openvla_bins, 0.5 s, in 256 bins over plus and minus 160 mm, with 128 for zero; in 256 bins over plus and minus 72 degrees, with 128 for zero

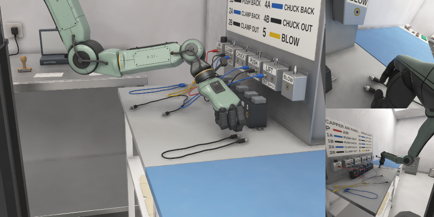R 206 64 1204, 18 90 39, 44 28 -85, 9, tips 23 36 128, 24 76 130, 8 52 89, -13 48 80. Base. Camera 477, -1 -95 -32

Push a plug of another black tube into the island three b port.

133 144 143 129 128 127 20 128 127 128 128 128 128 128 129 129 128 128 128 128 128 128
